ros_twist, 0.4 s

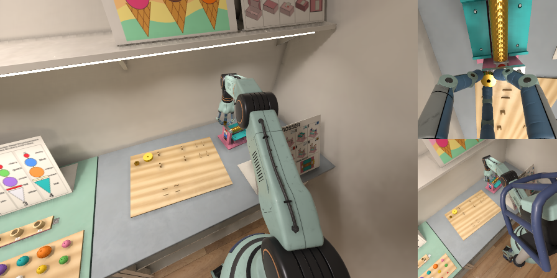R 658 -201 148, 0 0 -100, -85 53 0, 20, tips 0 -16 146, 17 10 146, -16 9 146. Base. Camera 41 177 754, 63 -28 -72, -40 -91 0

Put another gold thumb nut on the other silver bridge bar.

twist: {linear: {x: 0.000, y: 0.000, z: -0.008}, angular: {x: 0.00, y: 0.00, z: 0.00}}
gripper: {position: 0.005}
thumb: {thumb_x: 0.000, thumb_y: 0.000, thumb_z: 0.000}
index: {index_x: 0.000, index_y: 0.000, index_z: 0.000}
middle: {middle_x: 0.000, middle_y: 0.000, middle_z: 0.000}
cmd_vel: {linear: {x: 0.000, y: 0.000}, angular: {z: 0.000}}
